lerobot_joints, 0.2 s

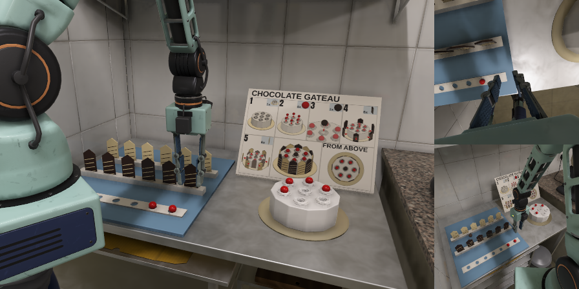R joints -12 31 10 125 -13 24 -6, 399 135 906, 1 0 -100, 62 -78 1, 34. Torso joints 423. Base. Camera -16 -477 1251, 60 73 -33, 78 -63 2
{"j1.pos": -11.6, "j2.pos": 31.1, "j3.pos": 9.9, "j4.pos": 124.8, "j5.pos": -13.0, "j6.pos": 24.2, "j7.pos": -6.4, "grip.pos": 25, "t1.pos": 423.3, "forward.pos": 0.0, "left.pos": 0.0, "turn_left.pos": 0.0}

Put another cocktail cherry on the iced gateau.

{"j1.pos": -20.4, "j2.pos": 30.6, "j3.pos": 8.3, "j4.pos": 129.2, "j5.pos": -11.8, "j6.pos": 20.4, "j7.pos": 2.8, "grip.pos": 25, "t1.pos": 423.3, "forward.pos": -0.1, "left.pos": -0.1, "turn_left.pos": 0.0}
